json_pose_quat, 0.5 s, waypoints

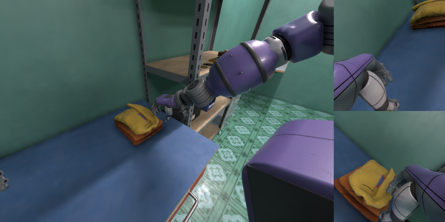R 537 -251 888, 29 5 -96, 89 35 29, 40, tips 15 19 124, 21 74 126, 4 74 125, -12 75 122. L 488 235 894, 1 0 -100, -94 34 -1, 40, tips 15 -20 124, 21 -74 126, 4 -74 126, -13 -74 122. Base. Head -34 35. Camera 191 -49 1200, 67 -46 -58, -56 -83 0
{"right": {"position": [0.537, -0.251, 0.888], "rotation": [0.106, 0.561, 0.814, 0.104], "gripper": 0.040, "thumb": [0.015, 0.019, 0.124], "index": [0.021, 0.074, 0.126], "middle": [0.004, 0.074, 0.125], "ring": [-0.012, 0.075, 0.122]}, "left": {"position": [0.488, 0.235, 0.894], "rotation": [0.003, -0.573, 0.819, -0.001], "gripper": 0.040, "thumb": [0.015, -0.020, 0.124], "index": [0.021, -0.074, 0.126], "middle": [0.004, -0.074, 0.126], "ring": [-0.013, -0.074, 0.122]}, "base": [0.000, 0.000, 0.000], "head": [-0.599, 0.619]}

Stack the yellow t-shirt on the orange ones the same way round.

{"right": {"position": [0.544, -0.197, 0.889], "rotation": [0.103, 0.540, 0.828, 0.107], "gripper": 0.041, "thumb": [0.015, 0.018, 0.124], "index": [0.021, 0.075, 0.126], "middle": [0.004, 0.075, 0.125], "ring": [-0.012, 0.076, 0.122]}, "left": {"position": [0.488, 0.234, 0.894], "rotation": [0.003, -0.569, 0.823, -0.001], "gripper": 0.039, "index": [0.021, -0.074, 0.125]}, "base": [0.003, -0.027, -0.044]}
